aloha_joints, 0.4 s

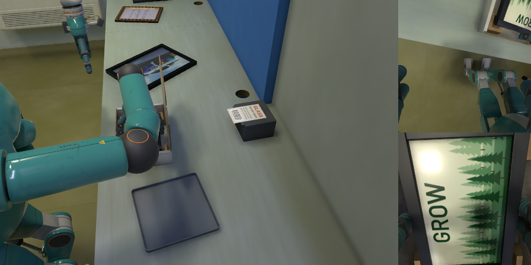R joints 103 21 -73 87 78 -82 97, 453 119 48, 3 13 -99, 98 -19 1, 115, tips 0 -67 146, 12 65 147, -12 65 147. L joints -50 105 87 125 -64 84 -48, 339 326 219, 0 -17 -98, 1 -98 17, 126, tips 0 75 145, 12 -74 147, -12 -74 147. Torso joints 398. Base. Camera 360 -697 787, 25 68 -69, 94 -35 -1
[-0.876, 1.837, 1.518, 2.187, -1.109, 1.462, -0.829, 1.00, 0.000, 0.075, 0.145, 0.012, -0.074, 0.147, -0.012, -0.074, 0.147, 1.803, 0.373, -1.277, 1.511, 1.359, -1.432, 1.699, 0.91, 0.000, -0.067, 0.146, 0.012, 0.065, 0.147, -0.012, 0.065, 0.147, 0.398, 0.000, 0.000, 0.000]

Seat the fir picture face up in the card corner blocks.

[-0.876, 1.837, 1.518, 2.188, -1.109, 1.462, -0.830, 1.00, 0.000, 0.075, 0.145, 0.012, -0.074, 0.147, -0.012, -0.074, 0.147, 1.802, 0.377, -1.280, 1.512, 1.361, -1.439, 1.692, 0.79, 0.000, -0.049, 0.148, 0.012, 0.051, 0.149, -0.012, 0.051, 0.149, 0.398, 0.000, 0.000, 0.000]
